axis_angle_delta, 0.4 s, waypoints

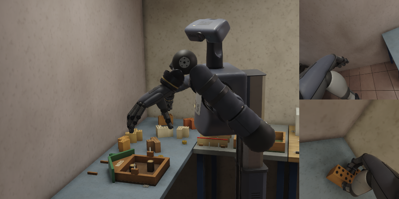R 194 -839 64, 0 0 -100, 12 -99 0, 26, tips 16 26 124, 24 67 125, 6 67 125, -10 40 63, -21 39 57. L 354 495 427, 0 0 -100, -100 0 0, 96, tips 15 12 123, 21 -106 124, 4 -106 125, -13 -107 122, -28 -104 102. Base. Camera 410 1638 797, -5 -97 -24, -100 6 -4

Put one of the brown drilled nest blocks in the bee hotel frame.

right position: 0.2 0.9 6.6; rotation: 0.00 0.00 1.00 14.6; gripper: 1.1; thumb: 0.2 2.3 -0.8; index: -0.1 -1.1 -0.3; middle: 0.0 -1.2 -0.5; ring: 0.0 0.0 -0.3; little: 0.0 0.1 -0.3
left position: -0.1 0.1 0.0
base: 0.0 0.0 0.0
